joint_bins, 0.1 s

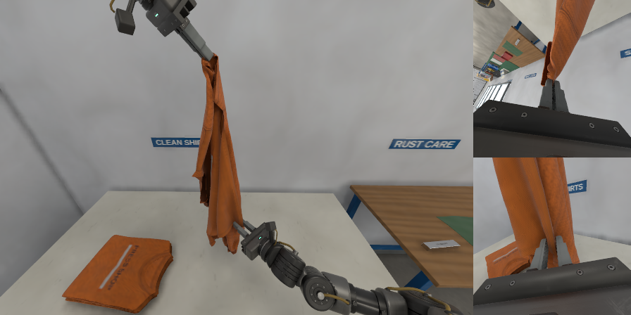R joints 39 29 -79 113 23 -29 -144, 548 8 337, 74 67 -10, 67 -74 4, 17. L joints 144 17 -102 59 -69 48 106, 585 89 867, 38 -58 -72, 78 62 -9, 3. Torso joints 933. Base. Head 2 30. Camera 141 3 854, 86 3 -50, 3 -100 0

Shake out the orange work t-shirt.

128 128 128 128 128 128 128 40 128 128 128 128 128 128 128 7 128 128 128 128 128 128
